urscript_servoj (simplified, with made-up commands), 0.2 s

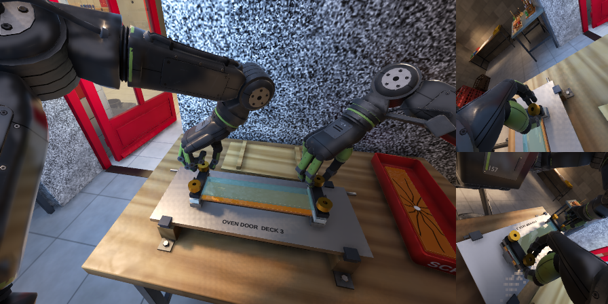R joints 99 40 -82 85 131 -90 -66, 444 -129 130, 0 1 -100, -45 89 1, 29, tips 15 25 124, 23 69 125, 6 68 125, -10 41 62, -22 40 56. L joints 132 12 -125 90 120 -107 158, 442 141 131, -1 0 -100, 17 -99 0, 28, tips 15 -25 124, 24 -68 125, 6 -68 125, -10 -40 66, -22 -39 59. Torso joints 296. Base. Camera 110 15 429, 79 15 -60, 18 -98 0
right: servoj([1.7359, 0.7029, -1.4250, 1.4900, 2.2868, -1.5680, -1.1499])
right: rq_move(179)
right: set_thumb([0.015, 0.025, 0.124])
right: set_index([0.023, 0.069, 0.125])
right: set_middle([0.006, 0.068, 0.125])
right: set_ring([-0.010, 0.041, 0.062])
right: set_little([-0.022, 0.040, 0.056])
left: servoj([2.3052, 0.2066, -2.1748, 1.5749, 2.0942, -1.8588, 2.7553])
left: rq_move(180)
left: set_thumb([0.015, -0.025, 0.124])
left: set_index([0.024, -0.068, 0.125])
left: set_middle([0.006, -0.068, 0.125])
left: set_ring([-0.010, -0.040, 0.066])
left: set_little([-0.022, -0.039, 0.059])
set_torso([0.296])
set_base([0.000, 0.000, 0.0000])

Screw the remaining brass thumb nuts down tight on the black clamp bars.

right: servoj([1.7381, 0.7016, -1.4261, 1.4899, 2.2856, -1.5691, -1.1471])
right: rq_move(180)
right: set_middle([0.006, 0.069, 0.125])
right: set_ring([-0.010, 0.041, 0.064])
right: set_little([-0.021, 0.040, 0.057])
left: servoj([2.3040, 0.2080, -2.1735, 1.5777, 2.0912, -1.8571, 2.7527])
left: set_thumb([0.014, -0.024, 0.124])
left: set_ring([-0.010, -0.040, 0.065])
left: set_little([-0.021, -0.039, 0.059])
set_base([0.000, 0.000, 0.0001])
